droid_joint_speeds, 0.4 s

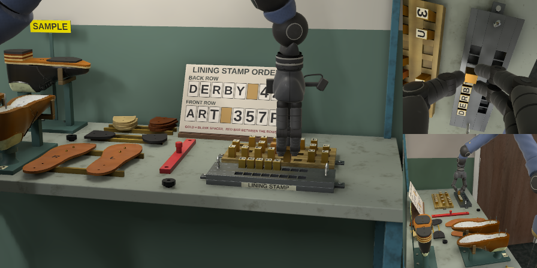R joints 6 132 -49 107 -37 29 -78, 390 -867 882, 5 -1 -100, -100 1 -5, 13, tips 0 -19 176, 15 16 177, -15 17 178. Torso joints 531. Base. Camera -1084 -783 1294, 96 7 -25, 7 -100 -1

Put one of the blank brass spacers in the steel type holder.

[-0.01, -0.04, -0.01, 0.01, 0.01, -0.05, 0.01, 1.00, 0.000, 0.000, 0.000, 0.000, 0.000, 0.000, 0.000, 0.000, 0.000, 0.000, 0.000, 0.000, -0.002]
